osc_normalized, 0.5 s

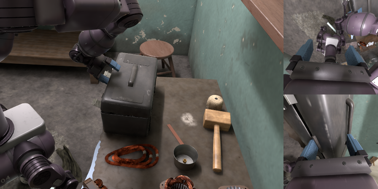R 567 -109 181, 51 -67 -54, 34 -41 84, 84. L 487 80 581, 0 0 -100, 0 -100 0, 94. Camera -26 -896 857, 55 55 -63, 73 -69 4

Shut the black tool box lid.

[-0.002, 0.002, -0.063, -0.023, -0.007, -0.003, -0.79, 0.000, -0.002, 0.000, 0.000, 0.000, -0.001, -1.00]
